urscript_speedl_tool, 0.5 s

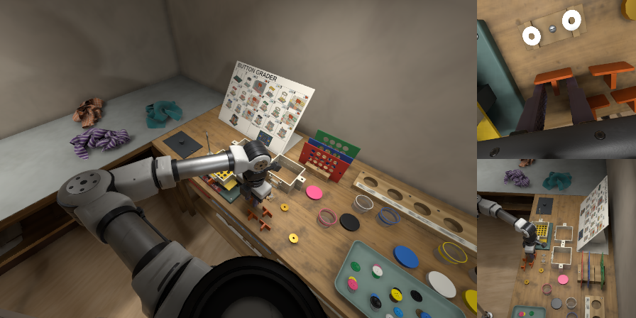R 46 571 334, 0 100 0, 68 0 -73, 26. Base. Head 10 47. Camera 594, 0 73 68, 100 0 0

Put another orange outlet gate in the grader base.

speedl(in_tool([0.000, 0.000, 0.004, 0.00, 0.00, 0.00]), a=5)
rq_move(254)
set_base([0.000, 0.000, 0.000])
set_head([0.00, 0.00])
